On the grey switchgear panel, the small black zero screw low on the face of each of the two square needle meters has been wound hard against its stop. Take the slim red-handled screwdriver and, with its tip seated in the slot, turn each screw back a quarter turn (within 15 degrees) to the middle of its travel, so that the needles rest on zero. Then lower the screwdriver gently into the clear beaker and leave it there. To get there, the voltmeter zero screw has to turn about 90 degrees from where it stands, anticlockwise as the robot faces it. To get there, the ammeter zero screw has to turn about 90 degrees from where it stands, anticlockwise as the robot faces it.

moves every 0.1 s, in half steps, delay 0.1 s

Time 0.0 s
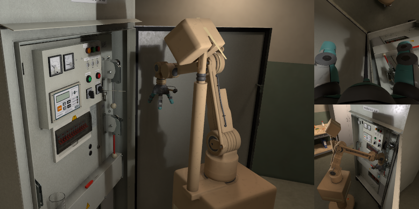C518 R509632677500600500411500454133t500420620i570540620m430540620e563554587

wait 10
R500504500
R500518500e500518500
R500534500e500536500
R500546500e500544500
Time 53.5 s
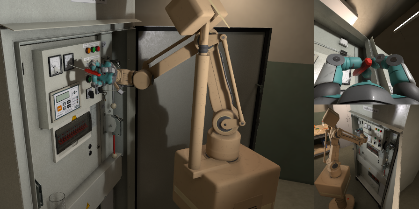C518 R439558540460467415533408520021t500478607i518510607m483510607e551526566

R482500484446494507500t501511491i493490491m501491495
R483502486446494505500t501511491i493490491m501491495
R485504487448492505500t501511491i493490491m501491495
R487506491452492503500t501511491i493490491m501491495
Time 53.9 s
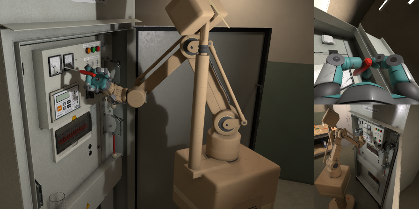C518 R435558537465434434536425556021t500478607i518510607m483510607e536532564

R487506493460492502500t501511491i493490491m501491495
R491502495472492501500t501511491i493490491m501491495
R496502496480494502500t501511491i493490491m501491495
Rt501511491i493490491m501491495
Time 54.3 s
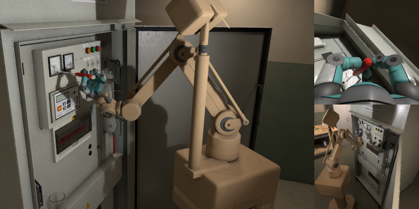C518 R432559535470416454533446577021t500478607i518510607m483510607e526539560

Rt501511491i493490491m501491495
R500498500t501511491i493490491m501491495
Rt501511491i493490491m501491495
Rt501511491i493490491m501491495
Rt501511491i493490491m501491495
R500498502498500500500t501511491i493490491m501491495
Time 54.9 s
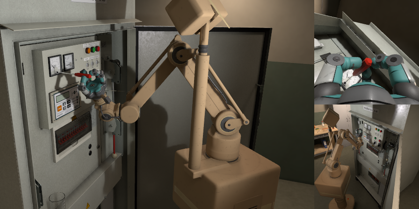C518 R432559535471414458532449580021t500478607i518510607m483510607e525540559

R496500504494500501500t501511491i493490491m501491495
R492500505t501511491i493490491m501491495
R494500503t501511491i493490491m501491495
R496500502t501511491i493490491m501491495
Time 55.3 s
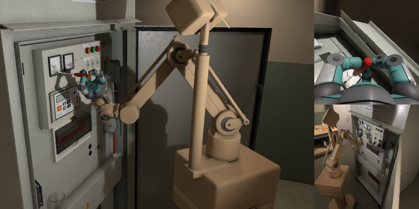C518 R430559536471413460532452581021t500478607i518510607m483510607e524541559

R494498503t501511491i493490491m501491495
R494498503t501511491i493490491m501491495
Rt501511491i493490491m501491495
Rt501511491i493490491m501491495
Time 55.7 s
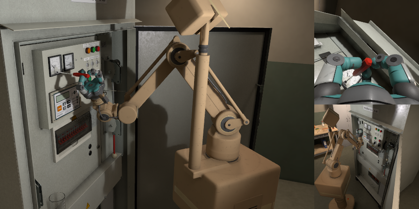C518 R430559536471413460533452581021t500478607i518510607m483510607e523541559

Rt501511491i493490491m501491495
Rt501511491i493490491m501491495
R500500500t501511491i493490491m501491495
R506500499t501511491i493490491m501491495
R506500497t501511491i493490491m501491495
Rt501511491i493490491m501491495
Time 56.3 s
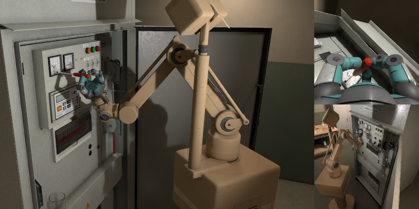C518 R430559536471413460532452581021t500478607i518510607m483510607e524541559

R498500500t501511491i493490491m501491495
R494500503t501511491i493490491m501491495
R494498503t501511492i493490492m501491495
R498498500t501511491i493490491m501491495
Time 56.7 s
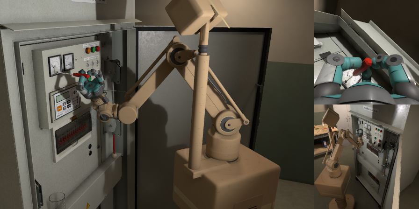C518 R430559536471413460532452581021t500478607i518510607m483510607e523541559

Rt501511491i493490491m501491495
Rt501511491i493490491m501491495
Rt501511492i493490491m501491495
R502500500t501511492i493490491m501491495
R506500499t501511492i493490491m501491495
R506498497t501511491i493490491m501491495
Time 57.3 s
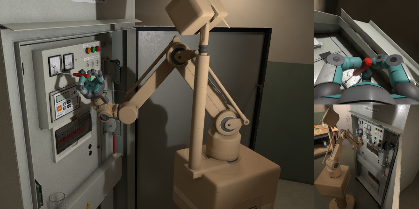C518 R430559536471413460532452581021t500478607i518510607m483510607e523541559

Rt501511491i493490491m501491495
R498498500t501511491i493490491m501491495
R494498503t501511491i493490491m501491495
R494500503t501511491i493490491m501491495
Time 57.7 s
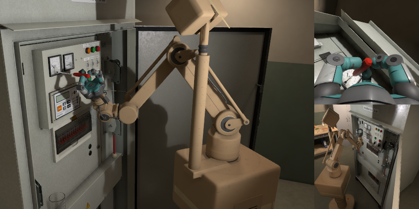C518 R430559536471413460532452581021t500478607i518510607m483510607e523541559

Rt501511491i493490491m501491495
Rt501511492i493490491m501491495
Rt501511492i493490491m501491495
Rt501511492i493490492m501491495
R500498500t501511491i493490491m501491495
R506498499t501511491i493490491m501491495
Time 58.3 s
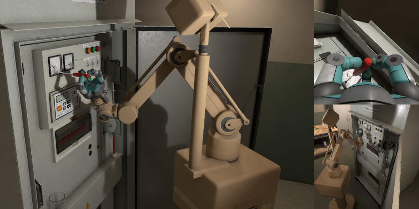C518 R430559536471413460533452581021t500478607i518510607m483510607e523541559

R506500497t501511491i493490491m501491495
Rt501511492i493490492m501491495
R498500500t501511492i493490492m501491495
R494500503t501511492i493490492m501491495
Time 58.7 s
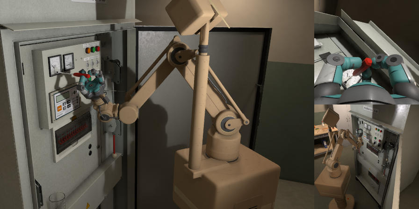C518 R430559536471413460532452581021t500478607i518510608m483510607e523541558

R494500503t501511491i493490491m501491495
Rt501511491i493490491m501491495
Rt501511491i493490491m501491495
Rt501511492i493490491m501491495
Rt501511492i493490491m501491495
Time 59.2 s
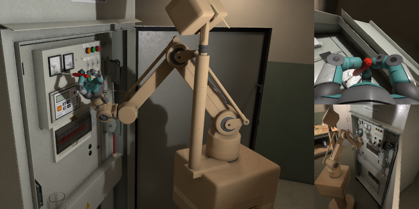C518 R429559536471413460532452581021t500478607i518510608m483510607e523541559

R500498500504498500500t501511492i493490491m501491495
R498498500512498497500t501511491i493490491m501491495
R498498502522500494500t501511491i493490491m501491495
R498498500529500491500t501511491i493490491m501491495
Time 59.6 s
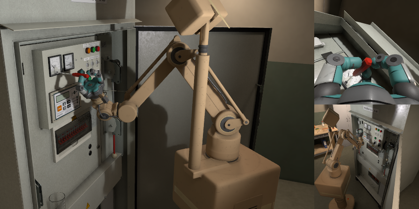C518 R429559536470416454531446578021t500478607i518510608m483510607e524541559

R498496500533500489500t501511492i493490491m501491495
R498498500533500489500t501511492i493490491m501491495
R498498500535500489500t501511492i493490491m501491495
R498498500535500489500t501511491i493490491m501491495
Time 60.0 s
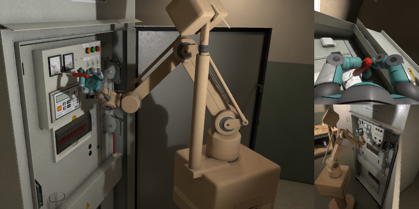C518 R429559536464432436526427563021t500478607i518510608m483510607e530536563

R498498500535500489500t501511491i493490491m501491495
R498500500535498491500t501511491i493490491m501491495
R498500498535498493500t501511492i493490491m501491495
R498502498535500493500t501511492i493490491m501491495
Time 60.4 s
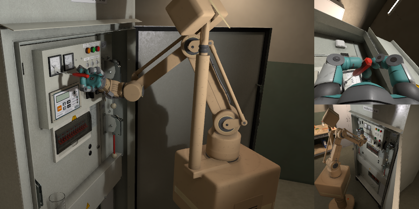C518 R429559535460454421520411542021t500478607i518510608m483510607e538531565

R498502498535502493500t501511492i493490491m501491495
R498502498535502493500t501511492i493490491m501491495
R498502498533500493500t501511491i493490491m501491495
R498502498533500493500t501511491i493490491m501491495
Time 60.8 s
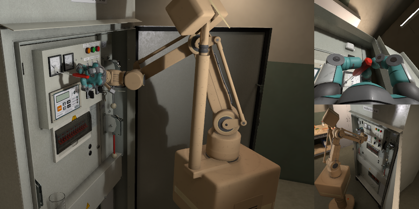C518 R429560535457478412514402517021t500478607i518510608m483510607e546528565

R498502498535502493500t501511491i493490491m501491495
R498502498535502493500t501511492i493490491m501491495
R498502498535502493500t501511492i493490491m501491495
R498504498535502493500t501511492i493490491m501491495
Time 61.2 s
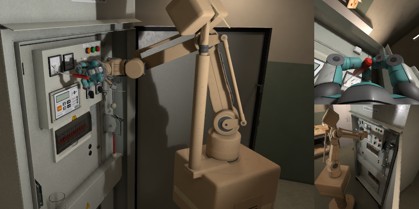C518 R429561534456508411508401488021t500478607i518510608m483510607e554525564

R498504498535502493500t501511492i493490491m501491495
R498504496535502493500t501511492i493490491m501491495
R498502496533502493500t501511491i493490491m501491495
R498502498533504493500t501511491i493490491m501491495
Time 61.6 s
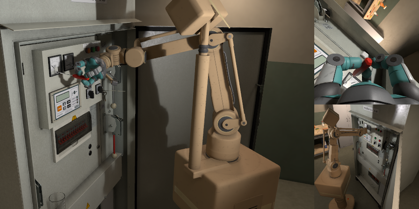C518 R428562534455530416503406465021t500478607i518510608m483510607e557524563

R498504498531504493500t501511491i493490491m501491495
R498502498527502493500t501511492i493490491m501491495
R498502498522500496500t501511492i493490491m501491495
R498502498516502496500t501511492i493490491m501491495
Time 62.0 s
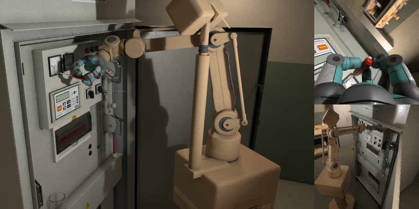C518 R428563534456550426497416445021t500478607i518510608m483510607e559523562

R498500500510502499500t501511492i493490491m501491495
Rt501511492i493490491m501491495
Rt501511491i493490491m501491495
Rt501511491i493490491m501491495
Rt501511491i493490491m501491495
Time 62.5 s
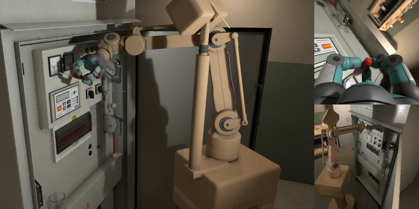C518 R428563534455555430496420440021t500478607i518510607m483510607e560523561

R502500498496498500500t501511492i493490491m501491495
R510498497492498503500t501511492i493490491m501491495
R516496494482498504500t501511492i493490491m501491495
R522496494474496506500t501511492i493490491m501491495
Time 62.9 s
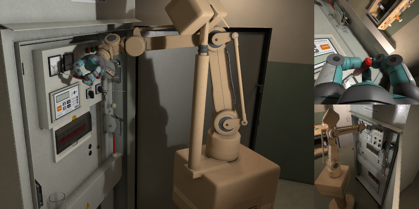C518 R429563533455551427497417444021t500478607i518510607m483510607e561523561

R520502500472500503500t501511491i493490491m501491495
R517510506473504493500t501511491i493490491m501491495
R519520512470510483500t501511491i493490491m501491495
R521530514465516475500t501511492i493490491m501491495
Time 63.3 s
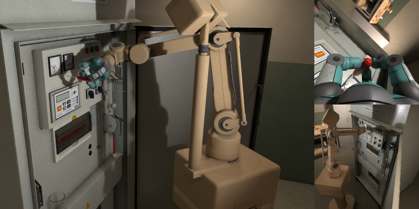C518 R433564534455536419494408462021t500478607i518510607m483510607e563523562

R523536514461520470500t501511492i493490491m501491495
R519542512461522470500t501511492i493490491m501491495
R511550511463522469500t501511492i493490491m501491495
R503560512463522469500t501511491i493490491m501491495
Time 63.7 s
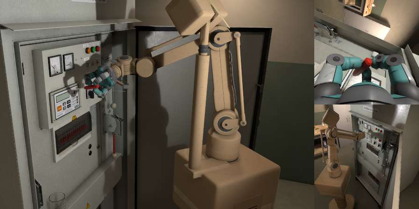C518 R438572537448523418470405493021t500478607i518510607m483510607e564522562

R493570515461524472500t501511491i493490491m501491495
R484580518458524476500t501511491i493490491m501491495
R473592517458522478500t501511492i493490491m501491495
R463600516458518478500t501511492i493490491m501491495
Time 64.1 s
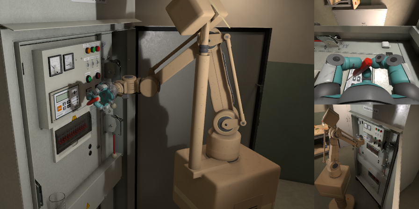C518 R435589540437509423453416528021t500478607i518510607m483510607e555525564

R455604508456518478500t501511492i493490491m501491495
R446602499456520478500t501511492i493490491m501491495
R443594491456522482500t501511491i493490491m501491495
R442584485456524486500t501511491i493490491m501491495
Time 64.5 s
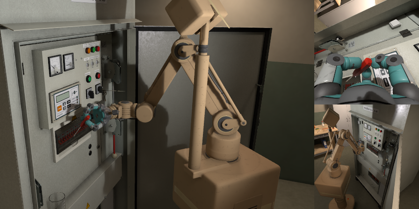C518 R425611541427494432448440561021t500478607i518510607m483510607e529537568

R444572485456528486500t501511491i493490491m501491495
R447562489456528486500t501511492i493490491m501491495
R453552492460526486500t501511492i493490491m501491495
R457540496466522485500t501511492i493490491m501491495
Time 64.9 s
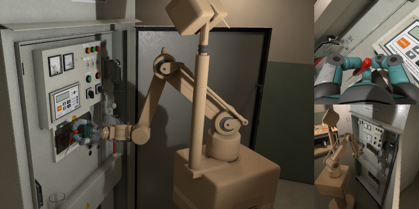C518 R411628539413482454460473587021t500478607i518510607m483510607e507557562

R466524497473516489500t501511492i493490491m501491495
R474512498481510492500t501511492i493490491m501491495
R484506500489506495500t501511491i493490491m501491495
R494500501496504496500t501511491i493490491m501491495
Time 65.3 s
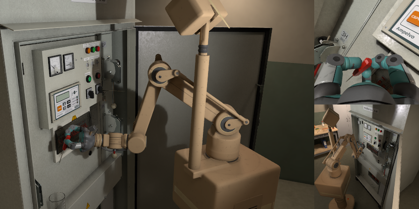C518 R405632538408482464466490593021t500478607i518510607m483510607e504561559

Rt501511491i493490491m501491495
Rt501511492i493490491m501491495
Rt501511492i493490491m501491495
Rt501511492i493490491m501491495
Rt501511492i493490491m501491495
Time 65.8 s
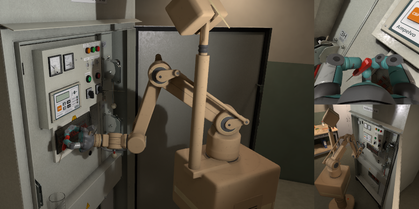C518 R405632538408482466467491594021t500478607i518510607m483510607e505561558

Rt501511492i493490492m501491495
R500498502t501511492i493490492m501491495
Rt501511492i493490492m501491495
Rt501511492i493490491m501491495
Rt501511492i493490491m501491495
Rt501511492i493490491m501491495
R500506500t501511491i493490491m501491495e500508500
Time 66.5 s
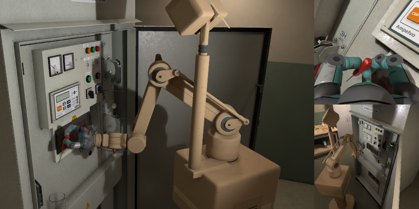C518 R405632539408482466467491594021t500478607i518510608m483510607e505561558

R500518500t501511491i493490491m501491495e498520500
R502532500t501511491i493490491m501491495e500534500
R502542500t501511492i493490491m501491495e498544500
R500550500t501511492i493490491m501491495e496552500
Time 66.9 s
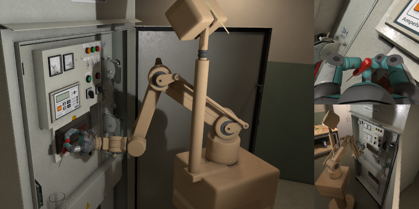C518 R405639539408482466467491594021t500478607i518510608m483510607e505568558

R500558500t501511492i493490491m501491495e490558501
R500556500t501511492i493490491m501491495e492556501
R500546500t501511492i493490491m501491495e498548500
R502542500t501511492i493490491m501491495e500544500
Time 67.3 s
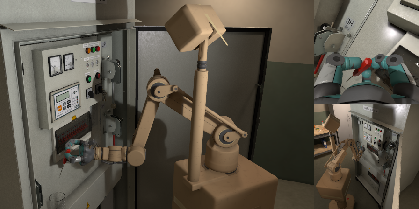C518 R405650539408482466467491594021t500478607i518510608m483510607e504577558

R502540500t501511491i493490491m501491495e500544500
R500544500t501511491i493490491m501491495e498546500
R500544500t501511491i493490491m501491495e498546500
R500544500t501511492i493490491m501491495e498546500
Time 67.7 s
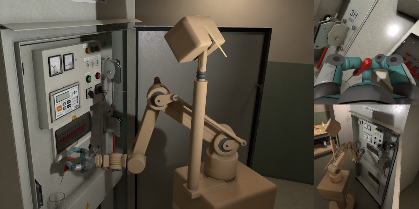C518 R405661539408482466467491594021t500478607i518510607m483510607e504590558

R502544500t501511492i493490491m501491495e498546500
R502538500t501511492i493490491m501491495e502542500
R500526500t501511492i493490491m501491495e506530499
R500512500t501511492i493490491m501491495
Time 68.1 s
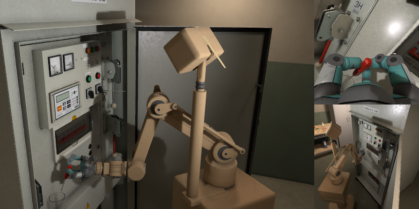C518 R405668539408482466467491594021t500478607i518510607m483510607e504597558

Rt501511492i493490491m501491495
R502500500t501511491i493490491m501491495
Rt501511491i493490491m501491495
Rt501511491i493490491m501491495
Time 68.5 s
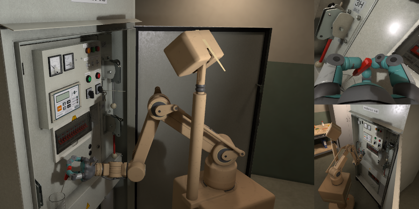C518 R405669539408482466467491594021t500478607i518510607m483510607e505598558

Rt501511492i493490491m501491495
R492500501500500502500t501511492i493490491m501491495
R478502504502500504500t501511492i493490491m501491495
R473516507502500500500t501511492i493490491m501491495
R474538506501500492500t501511492i493490491m501491495
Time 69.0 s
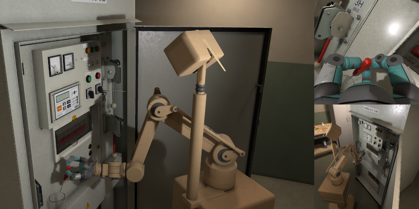C518 R402670539408482465467489594021t500478607i518510607m483510607e503601559

R479552508501500488500t501511492i493490491m501491495
R481556510500500484500t501511491i493490491m501491495
R481558510502500482500t501511491i493490491m501491495
R483556508502500482500t501511492i493490491m501491495
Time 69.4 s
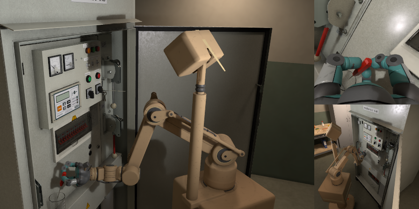C518 R397681541407491465466492594021t500478607i518510607m483510607e499607560

R483552508500502484500t501511492i493490491m501491495
R485544507501502486500t501511492i493490491m501491495
R487534507501500488500t501511492i493490491m501491495
R490524505501500490500t501511492i493490491m501491495
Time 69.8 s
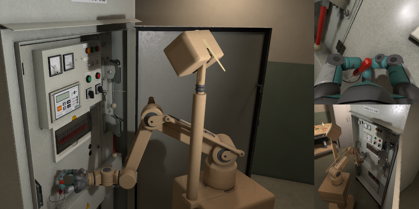C518 R393691542406500466466495594021t500478607i518510607m483510607e497612560

R494516503t501511492i493490492m501491495
R500510500t501511491i493490491m501491495
Rt501511491i493490491m501491495
R500502500t501511492i493490491m501491495
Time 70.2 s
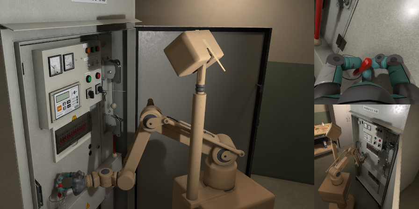C518 R392696543406505466466496594021t500478607i518510608m483510607e496614561

R500502500t501511492i493490491m501491495
Rt501511492i493490491m501491495
Rt501511492i493490491m501491495
Rt501511491i493490491m501491495
R500500500t501511491i493490491m501491495
Rt501511492i493490492m501491495
Rt501511492i493490491m501491495
Rt501511492i493490491m501491495
